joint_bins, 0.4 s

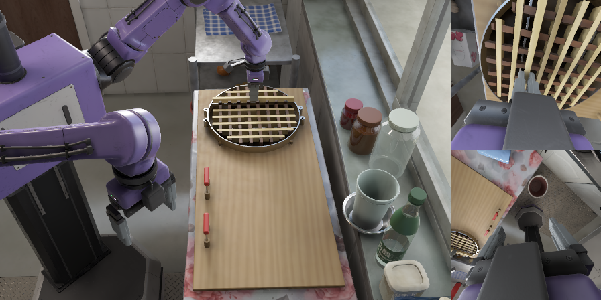R joints 132 6 62 60 98 116 -173, 538 -17 391, 0 0 -100, 0 -100 0, 94. L joints 151 38 -62 101 28 -40 -29, 215 666 75, 0 0 -100, 69 -72 0, 9. Torso joints 767. Base. Camera 971 -264 1074, -48 50 -73, 73 68 -1

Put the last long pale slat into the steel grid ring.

127 129 127 128 128 128 126 255 127 127 129 129 128 129 129 0 128 128 128 128
